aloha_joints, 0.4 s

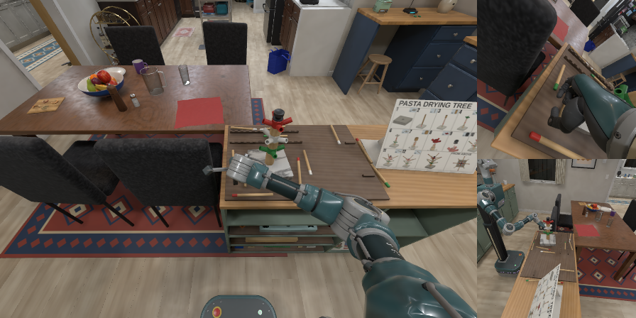R joints 46 24 -69 97 18 -75 64, 550 12 49, 1 1 -100, 100 6 1, 11, tips 17 28 106, 17 66 108, 7 43 74, -9 40 66, -21 39 59. Torso joints 751. Base. Head 0 50. Camera 121 -4 669, 65 0 -76, 0 -100 0
[0.800, 0.424, -1.210, 1.686, 0.311, -1.310, 1.110, 0.12, 0.017, 0.028, 0.106, 0.017, 0.066, 0.108, 0.007, 0.043, 0.074, -0.009, 0.040, 0.066, -0.021, 0.039, 0.059, 0.751, 0.000, 0.000, 0.000, -0.001, 0.873]

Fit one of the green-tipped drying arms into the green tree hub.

[0.800, 0.426, -1.210, 1.692, 0.310, -1.314, 1.111, 0.12, 0.017, 0.028, 0.106, 0.017, 0.066, 0.107, 0.007, 0.043, 0.074, -0.010, 0.041, 0.066, -0.022, 0.039, 0.059, 0.751, 0.004, 0.000, 0.002, -0.003, 0.872]
